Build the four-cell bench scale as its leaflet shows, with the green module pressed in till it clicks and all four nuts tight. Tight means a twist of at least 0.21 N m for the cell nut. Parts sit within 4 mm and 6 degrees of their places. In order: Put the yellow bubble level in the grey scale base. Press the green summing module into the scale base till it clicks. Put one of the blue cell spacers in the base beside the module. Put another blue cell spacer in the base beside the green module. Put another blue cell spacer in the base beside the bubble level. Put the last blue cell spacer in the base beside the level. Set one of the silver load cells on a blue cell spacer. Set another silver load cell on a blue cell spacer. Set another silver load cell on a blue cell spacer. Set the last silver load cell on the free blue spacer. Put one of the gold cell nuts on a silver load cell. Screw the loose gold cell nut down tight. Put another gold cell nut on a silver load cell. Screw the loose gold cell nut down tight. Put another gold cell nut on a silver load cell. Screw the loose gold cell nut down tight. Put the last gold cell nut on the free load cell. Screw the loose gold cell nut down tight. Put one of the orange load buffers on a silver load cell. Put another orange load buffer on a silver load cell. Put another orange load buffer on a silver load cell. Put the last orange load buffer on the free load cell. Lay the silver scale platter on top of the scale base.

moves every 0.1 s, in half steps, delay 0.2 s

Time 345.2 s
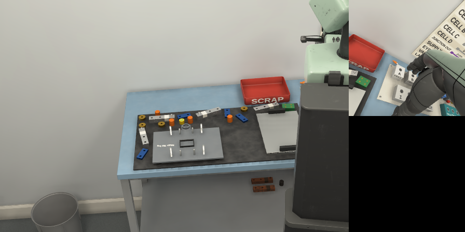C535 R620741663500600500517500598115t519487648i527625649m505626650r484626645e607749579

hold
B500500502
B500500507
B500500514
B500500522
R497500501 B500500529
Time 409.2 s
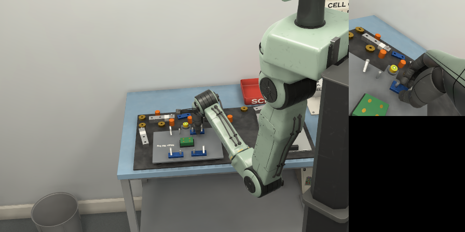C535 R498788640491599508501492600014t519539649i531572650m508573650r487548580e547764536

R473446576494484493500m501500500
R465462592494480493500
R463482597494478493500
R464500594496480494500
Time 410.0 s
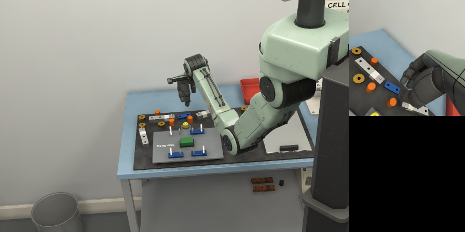C535 R486775672499600500477500597014t519539649i531572650m509573650r487548580e533747570

R497544505
R500526500
R501512498
hold
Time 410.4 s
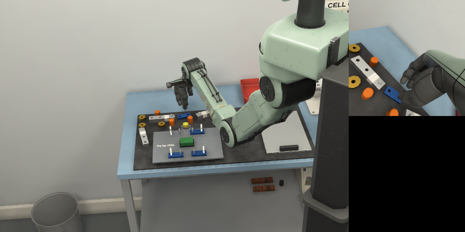C535 R484784678500600499473501596014t519539649i531572650m509573650r487548580e532744574

hold
hold
R501508498
R501518498
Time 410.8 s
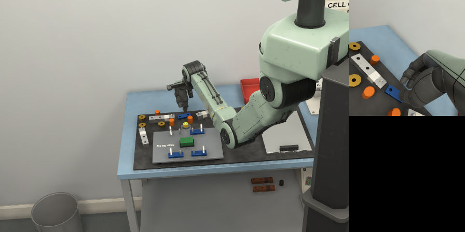C535 R484786677500600500473500596014t519539649i531572650m509573650r487548580e532745573

R500530500
R500538500
R500532500
R500522500
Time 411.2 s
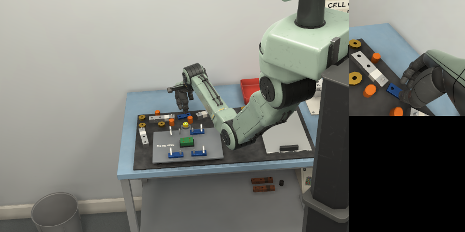C535 R484790677500600500473500596014t519539649i531572650m509573650r487548580e532746573

hold
R501504498
hold
hold
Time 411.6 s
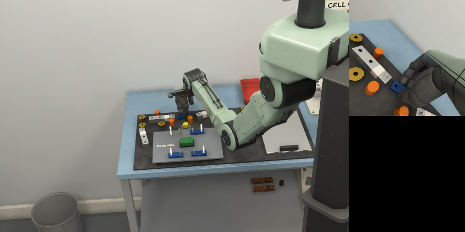C535 R484794677500600500473500596014t519539649i531572650m509573650r487548580e533746572

Rt500502500m500498500
Rt500505500i500496500m500495500
hold
Rt500506500i500496500m499500500
Rt500507499i500496500
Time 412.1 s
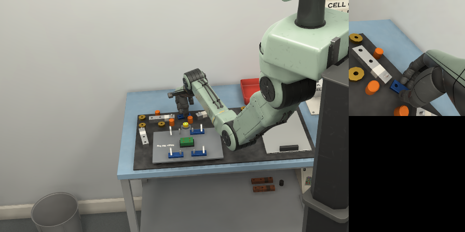C535 R484795677500600500473500596013t519540649i531572650m509572650r487548580e533746572

Rt500506499i500496500
Rt500506500i500495500
Rt500501500i500497500
R500508500499498497500t501506498i499498499m500497499r500500499
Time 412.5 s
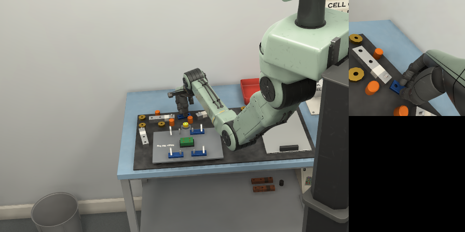C535 R484794677500600500473500596005t519544649i531567650m508571650r487548580e533746572

Rt501511496i498496498m500495498r500500496
Rt502516494i498494497m500493497
R501506498r500500496
Rr500500497
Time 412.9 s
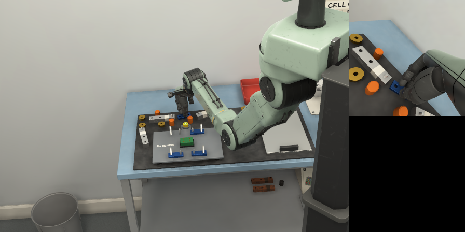C535 R484794677500600500472500596004t519544649i531566650m508570649r487549578e533746572

R501502498r500500497
R501500498r500500497
R500496500500500500500r500501497
R500488500
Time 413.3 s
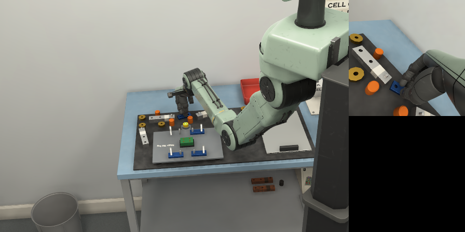C535 R484794677500600500472500596004t518545649i530566650m508571650r487549574e533746572

R500474500r500501497
R500452500
R499436497
R496432489500504500500r500501498
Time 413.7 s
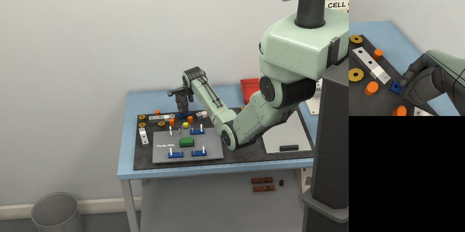C535 R484791677500600500472500596003t518546649i530566650m508571650r487550570e533746572

R494438475500506500500
R491456454500510500500
R485474433502516501500
R481490414502520501500
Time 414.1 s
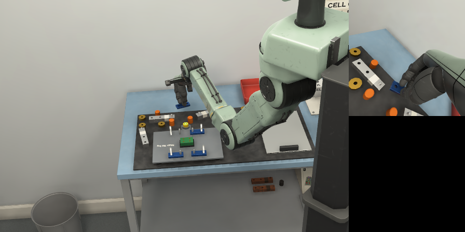C535 R484779676500600501474499597003t518546649i530566650m508571650r487550568e532746572

R479498404502522501500
R479502404502522501500
R480504411502522501500
R485506429502518501500
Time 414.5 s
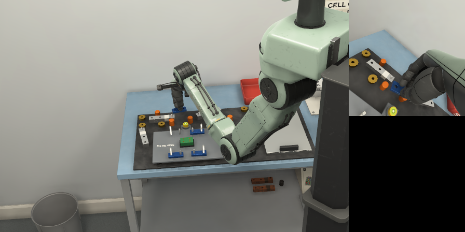C535 R480774657499600503489497599003t518546648i530566650m508571650r487551567e531752560

R489510448500512500500
R493516472
R496520489498502499500
R499514497
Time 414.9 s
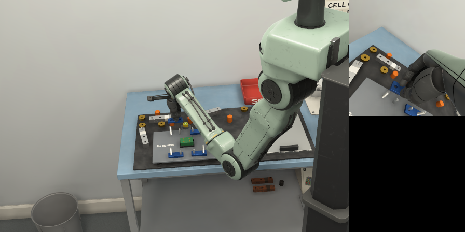C535 R476775642498600506502494600003t518546649i530566650m508571650r487551567e531757549

hold
hold
hold
R497502501496502498500
R496504505493504497500
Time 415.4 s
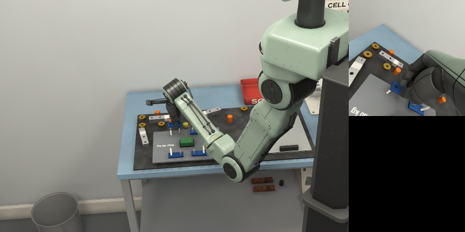C535 R476777640498600505503495600003t518546648i530566650m508571650r487551567e532758548

R497506505495504497500
R499508502
R501508498
R501506498
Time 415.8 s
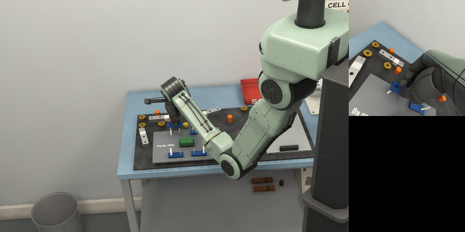C535 R475778641500600502505498600003t518546648i530566650m508571650r487551567e530756550

R500504500
hold
hold
hold
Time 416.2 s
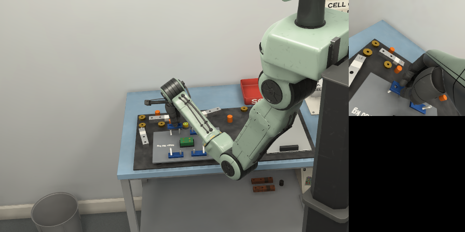C535 R476780641500600502505498600003t518546648i530566650m508571650r487551567e530757549

R500506500498500499500
R498512499
R498518499498500499500
R500520500
R500520500
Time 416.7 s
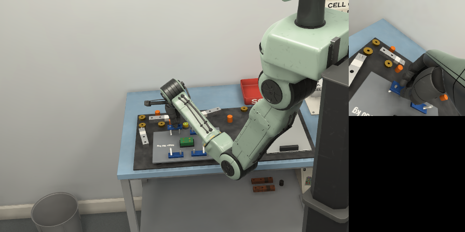C535 R475781641501600501505499600003t518546648i530566650m508571650r487551567e530757549

R500520500
R500518500
R500516500
R500514500
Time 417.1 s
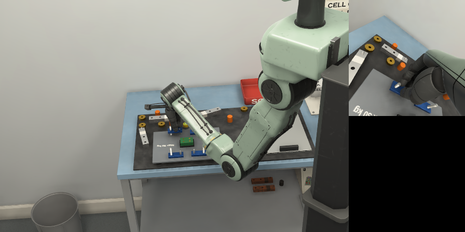C535 R475786641501600500505500600003t518546648i530566650m508571650r487551567e531757549

R500512500
hold
hold
Rt503514495i499495498m499493497r500501500
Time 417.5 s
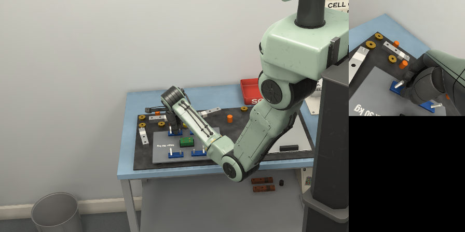C535 R475789641501600500505500600003t518546648i530565650m508571650r487551567e531757548

Rt503507497i500499499m500497498r500500503
Rt502495499i500508500m500504499r500497507
Rt502487500i501515501m500508499r500497509
Rt501485501i501513501m500509500r500499507
Rt500490501i500507500m500506501r500500506
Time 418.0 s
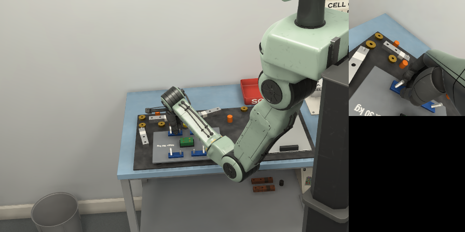C535 R475789641501600500505500600008t519544647i530570649m508573649r487549572e531757548

R500500500
hold
hold
hold
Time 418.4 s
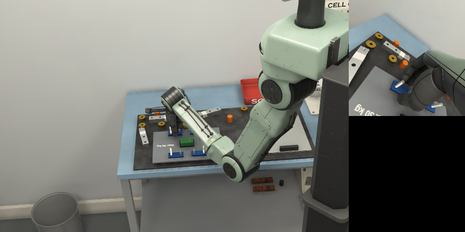C535 R475789641501600500505500600029t520532649i531580650m508581650r487548580e531757548

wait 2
R500498500
R500488500
R500476500
R497454507500498500500
R493438519
R486440540500498500500
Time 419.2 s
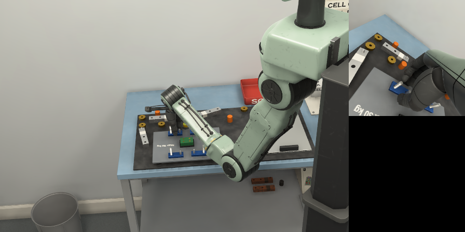C535 R475787641501600500505500600030t520531649i531580650m508581650r487548580e531757548

R480458561500496500500
R472476582500494500500
R469492594500492500500
R470508587499494502500
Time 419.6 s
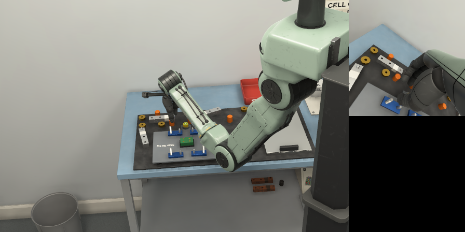C535 R472775649501600501503499600030t520531649i531580650m508581650r487548580e525752557

R476522575501494503500
R482540551
R490554531502498501500
R494550513
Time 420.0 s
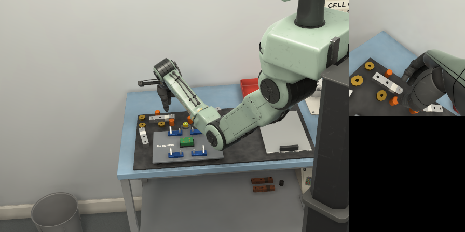C535 R466776668501600499498501600030t520532649i531580650m508581650r487548580e519741571

R498534504
R501516498
hold
hold
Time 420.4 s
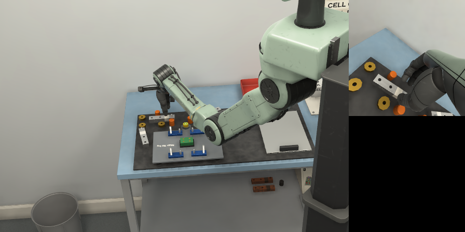C535 R465785672501600499497501600030t520532649i531580650m508581650r487548580e519740573

R501510498
R501520498502500501500
R501532498
R500540500
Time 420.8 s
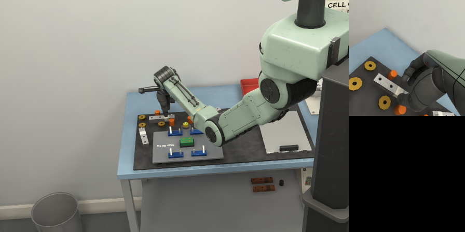C535 R465787672500600500497500600030t520532649i531580650m508581650r487548580e519740572

R500534500
R500522500
hold
R500502500
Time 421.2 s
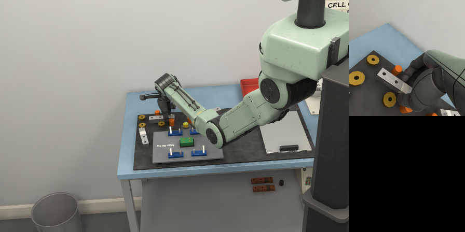C535 R465794672500600500497500600030t520532649i531580650m508581650r487548580e520741571

hold
hold
Rt500502500m500498500
Rt500506500i500496500m500494500
hold
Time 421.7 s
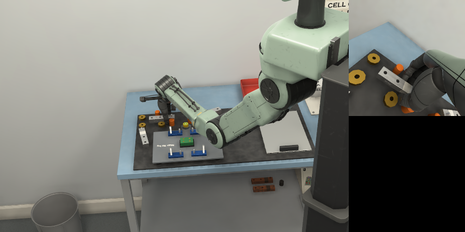C535 R465796672500600501497499600029t520532649i531580650m508581650r487548580e520741571

Rt500505500i500496500m500494500
Rt500499500i500501500m500499499
Rt501511497i499496499m499494497r500500498
Rt502523492i499490497m499489495r500500496
Rt503531488i498486495m499485493
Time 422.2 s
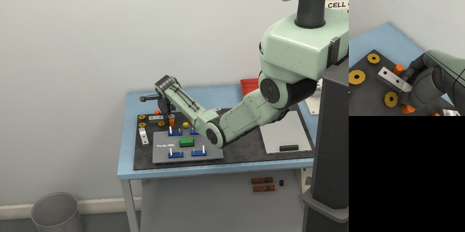C535 R465796672500600501497499600022t520536649i531577650m508576651r487548580e520741571

Rt503529489r500500496
Ri498486495m499484493r500500497
Rr500500497
Rm499485494r500501497
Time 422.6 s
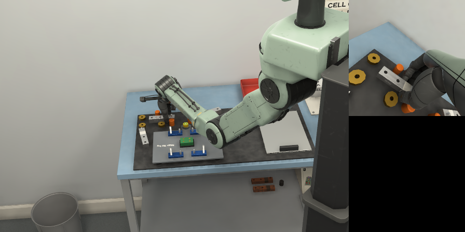C535 R465796672500600501497499600018t520538648i530576649m508575649r487548575e520741571

hold
Rr500501497
R500496500
R501486498r500501497
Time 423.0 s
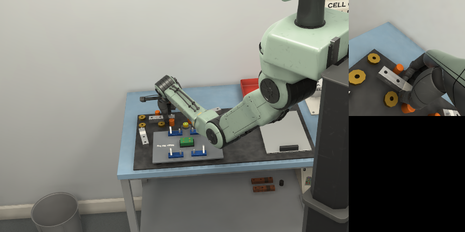C535 R465796672500600501497499600018t520538648i530576649m508575650r487549572e520741571

R504472497
R513448491
R526428482r500501499
R543424470
